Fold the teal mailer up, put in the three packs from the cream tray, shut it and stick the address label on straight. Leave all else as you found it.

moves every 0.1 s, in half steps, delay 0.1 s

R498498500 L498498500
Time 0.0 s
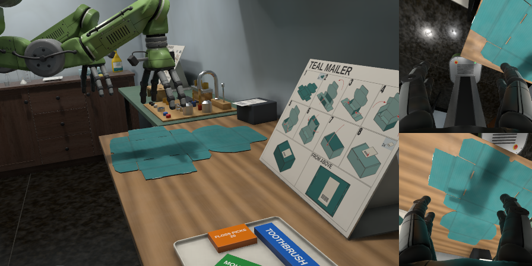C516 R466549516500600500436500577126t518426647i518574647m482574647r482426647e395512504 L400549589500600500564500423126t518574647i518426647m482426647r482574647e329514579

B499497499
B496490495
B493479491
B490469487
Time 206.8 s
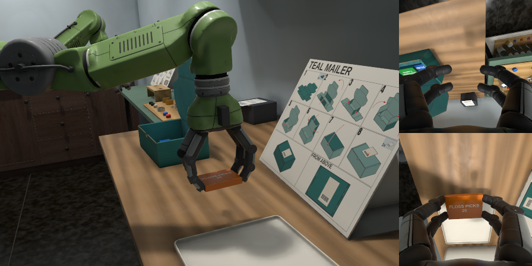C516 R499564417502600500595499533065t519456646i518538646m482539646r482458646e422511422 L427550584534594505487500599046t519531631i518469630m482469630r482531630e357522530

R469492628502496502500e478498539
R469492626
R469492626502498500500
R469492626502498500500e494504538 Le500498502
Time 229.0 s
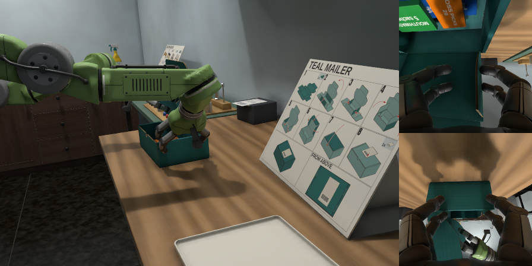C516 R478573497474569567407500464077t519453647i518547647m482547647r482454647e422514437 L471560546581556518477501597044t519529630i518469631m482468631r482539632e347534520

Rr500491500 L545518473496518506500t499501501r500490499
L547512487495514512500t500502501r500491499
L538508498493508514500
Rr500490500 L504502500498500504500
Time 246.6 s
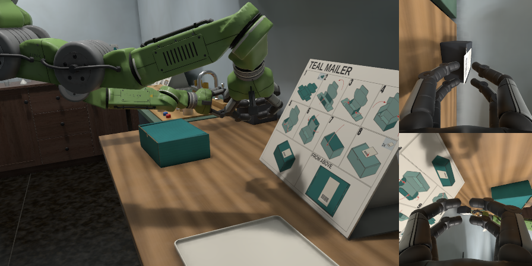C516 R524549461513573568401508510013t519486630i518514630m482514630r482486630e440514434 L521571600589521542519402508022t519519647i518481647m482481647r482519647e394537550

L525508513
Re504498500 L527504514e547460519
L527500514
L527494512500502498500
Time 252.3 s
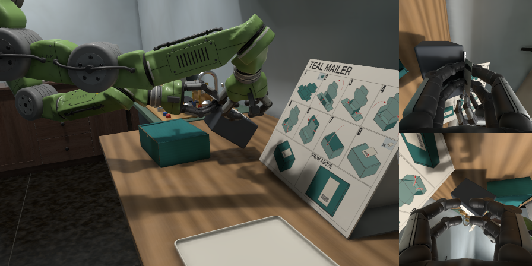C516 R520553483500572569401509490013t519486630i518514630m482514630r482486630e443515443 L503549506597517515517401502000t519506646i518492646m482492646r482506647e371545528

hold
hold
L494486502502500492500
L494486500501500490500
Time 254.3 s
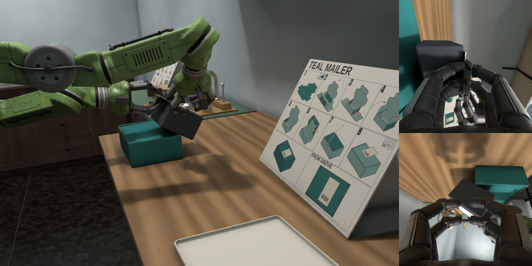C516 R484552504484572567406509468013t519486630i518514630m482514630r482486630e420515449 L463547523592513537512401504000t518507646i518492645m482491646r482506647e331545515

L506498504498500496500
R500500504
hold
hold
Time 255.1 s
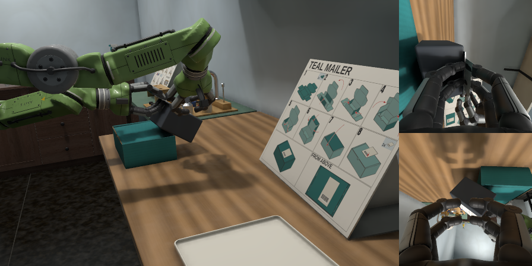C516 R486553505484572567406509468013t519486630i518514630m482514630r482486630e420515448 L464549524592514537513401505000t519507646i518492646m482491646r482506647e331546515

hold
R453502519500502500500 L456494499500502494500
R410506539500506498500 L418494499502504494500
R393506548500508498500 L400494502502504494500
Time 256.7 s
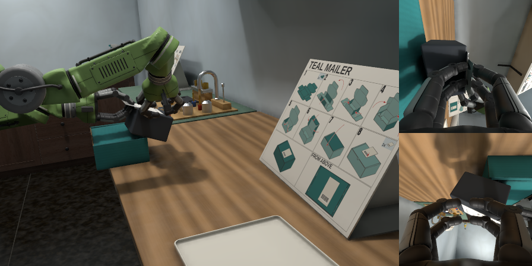C516 R465556515487573568404509472013t519486630i518514630m482514630r482486630e401524449 L441551523594509532509400504000t518509647i518497644m482496644r482509648e306548520

hold
hold
R506484474
R515472445
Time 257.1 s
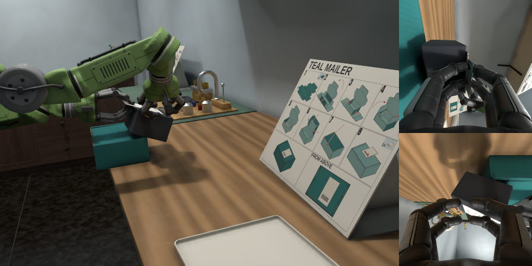C516 R466554513487573568404509472013t519486630i518514630m482514630r482486630e402524449 L441551523594509532509400504000t518509647i518497644m482496644r482509648e306548520

R510472433
R498476430 L494526506
R486484431 L498520508t500471482m500527483r500460471
R478488431 L504512508
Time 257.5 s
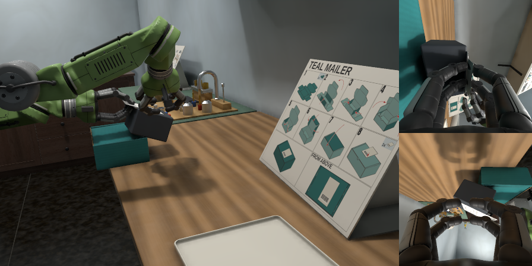C516 R466550500488572568404509473013t519486630i518514630m482514630r482486630e401522445 L441551523594510532509400504000t518509647i518497644m482496644r482509648e306548520

R476490429 L509506510
R476492435 L513500509
R484494461 L517500513
R491496488 L523500517
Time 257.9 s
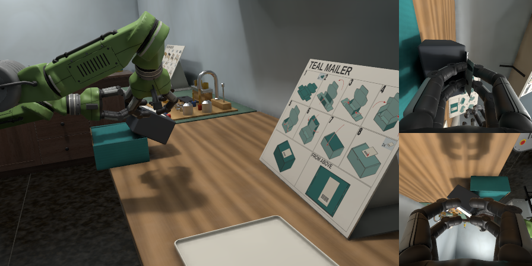C516 R462548485488573568404509473013t519486630i518514630m482514630r482486630e395521440 L444551524594512532511401504000t518509647i518495644m482495645r482508648e309548519

L525500519
R494498500500500500500 L527496518i500529482m500530481r500461470
L529490514t500474484i500534478m500535477r500463473
R494496498 L529486514
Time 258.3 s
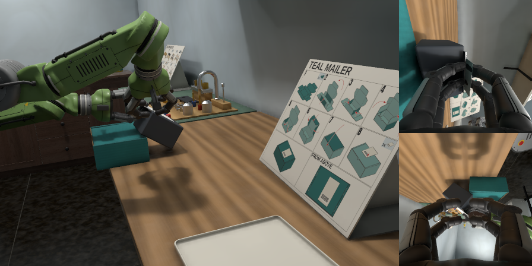C516 R462548485487573568404509473013t519486630i518514630m482514630r482486630e394520440 L452554529594515532514401505000t518507646i518492645m482492646r482506647e316548518

L527484514
L525488517
L523490521
L523488525
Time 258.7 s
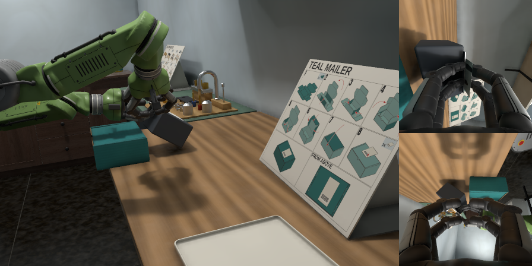C516 R462548485487573568404509473013t519486630i518514630m482514630r482486630e394520440 L459554532594514532514401505000t518507646i518492645m482492646r482506647e322547518

L522488527
L518488527
L516488527
L513488525
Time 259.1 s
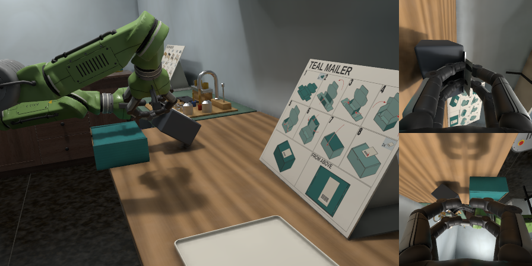C516 R462548485487573568404509473013t519486630i518514630m482514630r482486630e394520440 L464555538594514532514401505000t518507646i518492645m482492646r482506647e326546518

L507486516
L498486506
hold
hold
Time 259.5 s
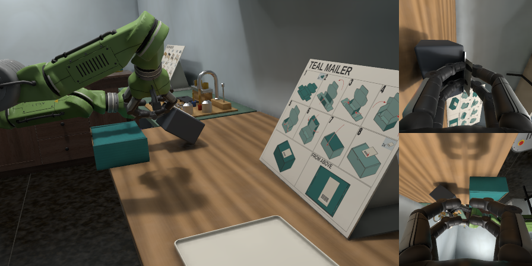C516 R462548485487573568404509473013t519486630i518514630m482514630r482486630e394520440 L466556541594514532514401505000t518507646i518492645m482492646r482506647e329546519

hold
hold
L494482500
R492496496 L494478500
L494476500
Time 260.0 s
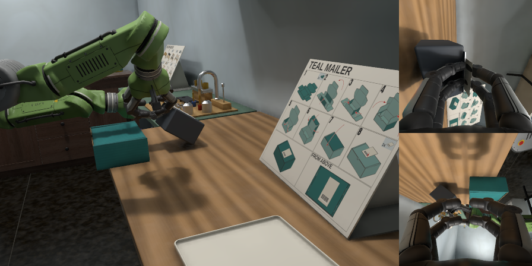C516 R462548485487573568404509473013t519486630i518514630m482514630r482486630e394520439 L466555540594515532514401505000t518507646i518492645m482492646r482506647e329546519

hold
hold
L494484500
hold
L494482508502498494500
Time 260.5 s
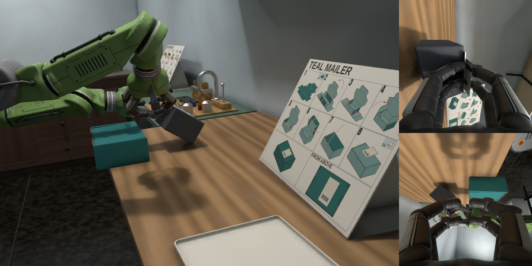C516 R462548485487573568404509473013t519486630i518514630m482514630r482486630e394520439 L466554540594515532514401505000t518507646i518492645m482492646r482506647e329546519

L498482528502494494500
L499482546502488492500
L499484554502486492500
L499486554502488494500
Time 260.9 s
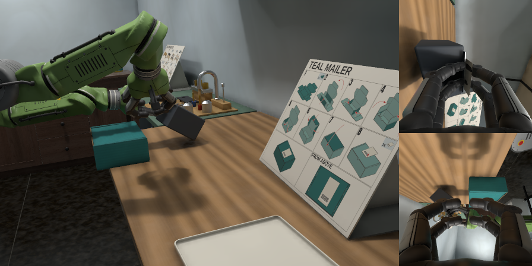C516 R462548485487573568404509473013t519486630i518514630m482514630r482486630e394520439 L466554549591514538513401506000t518507646i518492645m482492646r482506648e331545520

R494496498 L499484554502488494500
L497484552502488494500
L497484550502486494500
L499484550502486494500
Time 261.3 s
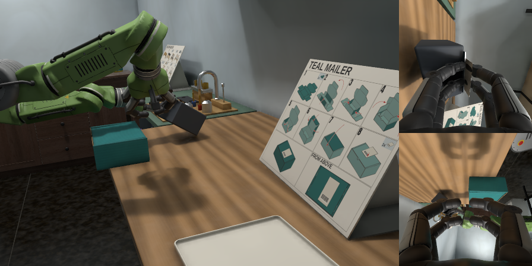C516 R461548485487573568404509473013t519486630i518514630m482514630r482486630e394520439 L467554561587514547512401508000t518507646i518492645m482492646r482506648e335544522

L499484552504488494500
L499484552504488494500
L499484552502486494500
L499482550502486494500
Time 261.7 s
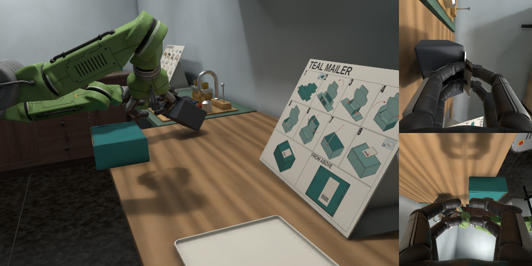C516 R462548485487573568404509473013t519486630i518514630m482514630r482486630e394520439 L468554572583514554512401508000t518507646i518492645m482492646r482506648e339543524

L499482550502488494500
L497484552502488496500
L497484552504488496500
L499482544504488494500
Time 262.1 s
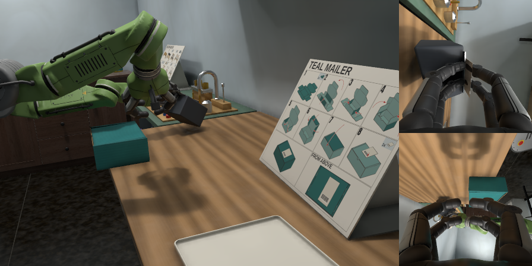C516 R462548485487573568404509473013t519486630i518514630m482514630r482486630e393520439 L469554584577515562511401510000t518507646i518492645m482492646r482506648e344541526

L497484522
hold
hold
hold
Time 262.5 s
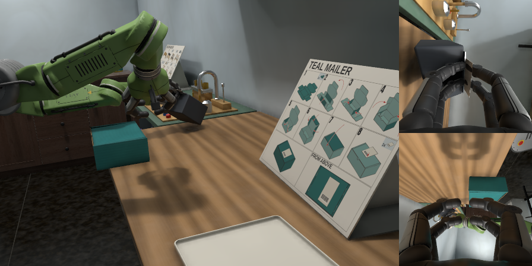C516 R462548485487573568404509473013t519486630i518514630m482514630r482486630e393520439 L470554589575515565510401510000t518507646i518492645m482492646r482506648e347540528

L494480498 B501501498
B508505491
B519510480
B530516468
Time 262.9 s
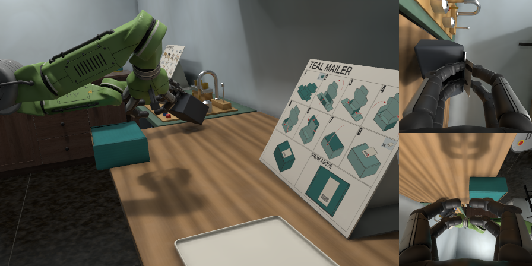C516 R462547484489572568404509475013t519486630i518514630m482514630r482486630e394520440 L472553587576514563511401510000t518507646i518492645m482492646r482506648e348540529

B539520459
B545523454
B548524451
L494480496506500494500 B546524452
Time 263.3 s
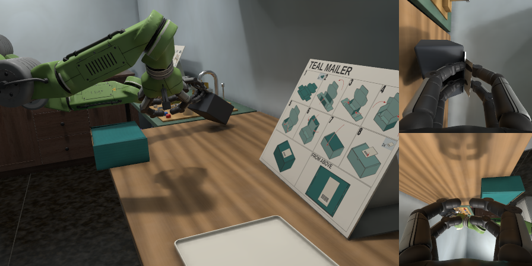C516 R476548485499573568401508489013t519486630i518514630m482514630r482486630e401520450 L501555585584515551512401509000t518507646i518492645m482492646r482506647e370539546

B540521458
B532516466
B522511477
L490476493504500494500 B510506489
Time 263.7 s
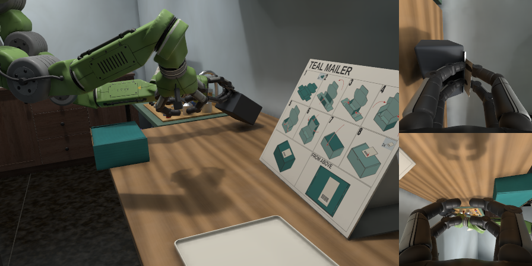C516 R484548483506573568400509500013t519486630i518514630m482514630r482486630e406520457 L520555580590515542513401507000t518507646i518492645m482492646r482506648e385540555

hold
hold
hold
hold
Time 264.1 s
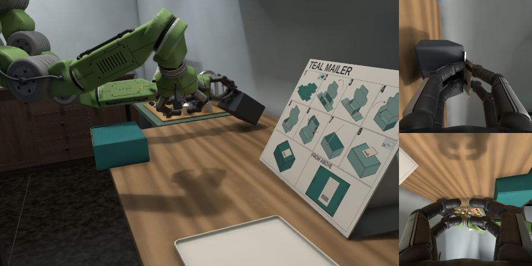C516 R483547481507573569400509500013t519486630i518514630m482514630r482486630e406520457 L519553579590514542513401506000t518507646i518492645m482492646r482506648e385540555

hold
L498488504
hold
hold
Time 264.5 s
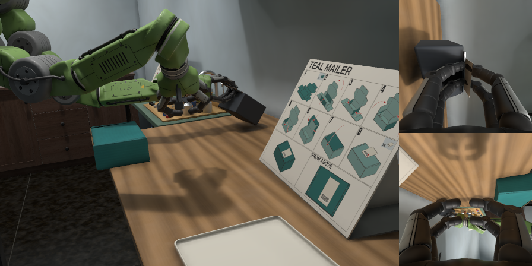C516 R484548482506573568400509500013t519486630i518514630m482514630r482486630e406520457 L521554580590515542513401506000t518507646i518492645m482492646r482506648e386540555

hold
L501486522
L511486545
L513486557
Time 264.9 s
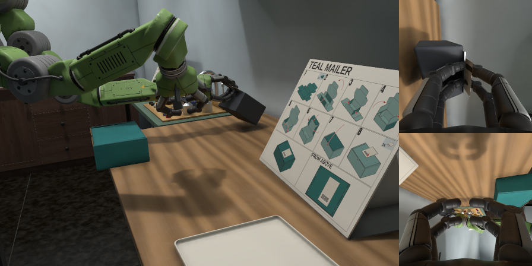C516 R484548482507573568400509500013t519486630i518514630m482514630r482486630e406520457 L521554582590514542513401506000t518507646i518492645m482492646r482506648e387539556

L513484553
L509484552
L507482550
L509482548
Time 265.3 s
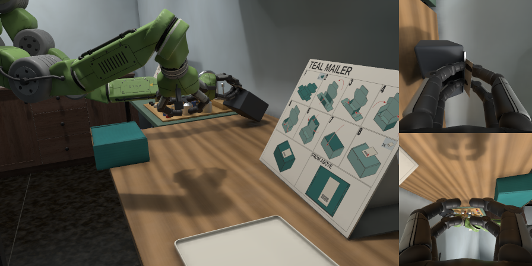C516 R484548482506573568400509500013t519486630i518514630m482514630r482486630e406520457 L526555596590514542513401506000t518507646i518492645m482492646r482506648e392536561

L511482545502498494500
L512486537
L515488525
L517490515
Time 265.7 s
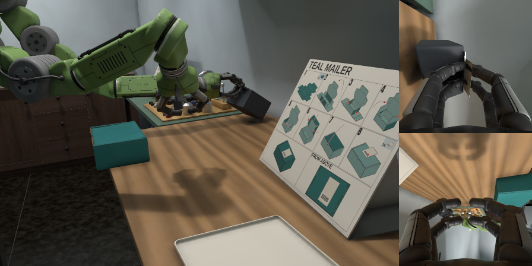C516 R484548482506573568400509500013t519486630i518514630m482514630r482486630e406520457 L531557604589514542513401506000t518507646i518492645m482492646r482506648e399532565

L515490511
L506488504
L496488498504500494500
L488492497
